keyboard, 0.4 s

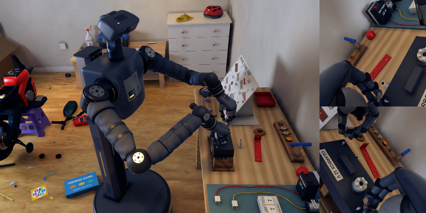R 222 829 926, 0 100 0, 93 0 37, 5, tips 15 35 124, 24 57 125, 6 54 126, -10 42 56, -22 42 51. L 295 830 1090, 0 100 0, -84 0 55, 6, tips 15 -35 125, 24 -56 126, 6 -56 125, -10 -41 59, -21 -41 53. Base. Camera 990, -3 56 83, 100 6 0

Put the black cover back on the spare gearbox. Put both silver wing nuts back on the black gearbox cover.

R> d1 w2 x5 L> s2 x6 index 0 1 -1 ring 0 -1 -1
